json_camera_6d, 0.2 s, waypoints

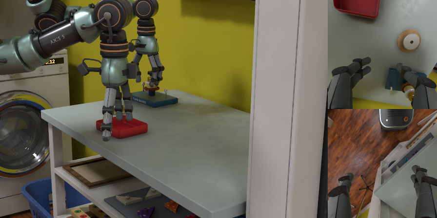R -103 31 1177, 0 96 27, 18 -26 95, 126, tips 0 -75 146, 12 74 147, -12 74 147. L -56 -96 1791, 0 96 27, -71 -19 68, 56, tips 0 40 146, 12 -34 147, -12 -34 147. Base. Camera 503, 0 -96 -27
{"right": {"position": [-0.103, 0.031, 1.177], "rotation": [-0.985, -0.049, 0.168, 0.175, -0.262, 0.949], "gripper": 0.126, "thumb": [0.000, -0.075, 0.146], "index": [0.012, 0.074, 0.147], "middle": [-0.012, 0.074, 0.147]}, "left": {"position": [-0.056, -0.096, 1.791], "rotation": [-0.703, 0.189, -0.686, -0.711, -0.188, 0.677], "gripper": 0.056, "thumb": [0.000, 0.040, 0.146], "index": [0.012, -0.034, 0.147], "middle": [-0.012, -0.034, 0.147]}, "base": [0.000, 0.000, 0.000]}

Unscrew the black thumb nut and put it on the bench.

{"right": {"position": [-0.103, 0.031, 1.177], "rotation": [-0.985, -0.048, 0.168, 0.175, -0.262, 0.949], "gripper": 0.126, "thumb": [0.000, -0.075, 0.146], "index": [0.012, 0.074, 0.147], "middle": [-0.012, 0.074, 0.147]}, "left": {"position": [-0.053, -0.111, 1.832], "rotation": [-0.941, 0.088, -0.328, -0.339, -0.251, 0.907], "gripper": 0.042, "thumb": [0.000, 0.029, 0.144], "index": [0.012, -0.023, 0.145], "middle": [-0.012, -0.023, 0.145]}, "base": [0.000, 0.000, 0.000]}
